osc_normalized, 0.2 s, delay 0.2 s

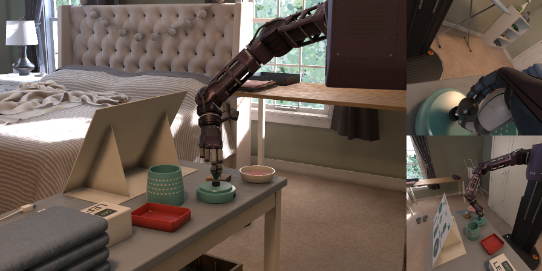R 446 -223 90, 0 0 -100, -40 92 0, 25, tips 14 19 104, 20 57 105, 5 56 105, -8 36 47, -18 35 43. Base. Camera -30 1165 516, 34 -91 -22, -94 -35 -1

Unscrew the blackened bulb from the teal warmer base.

[-0.002, -0.002, 0.001, 0.001, 0.006, 0.013, 0.27, 0.001, -0.047, 0.000, 0.001, 0.034, 0.000, -0.003, 0.022, 0.000, 0.000, 0.000, 0.000, 0.000, 0.000, 0.000, 0.000, 0.000, 0.000]
